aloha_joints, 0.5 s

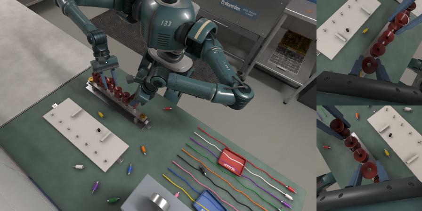R joints 103 36 -100 118 -91 54 18, 419 -9 144, 21 45 -87, 91 -41 0, 36. L joints 87 59 -83 124 -89 64 1, 417 129 143, 22 -45 -86, -90 -44 0, 33. Torso joints 379. Base. Camera 780 478 834, -49 -29 -82, -61 78 9
[1.523, 1.031, -1.451, 2.162, -1.551, 1.122, 0.014, 0.30, 1.795, 0.622, -1.753, 2.051, -1.588, 0.941, 0.314, 0.33, 0.379, 0.000, 0.000, 0.000]

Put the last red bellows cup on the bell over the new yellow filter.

[1.488, 1.029, -1.468, 2.158, -1.586, 1.093, 0.001, 0.01, 1.761, 0.623, -1.772, 2.053, -1.632, 0.914, 0.323, 0.00, 0.379, 0.000, 0.000, 0.000]
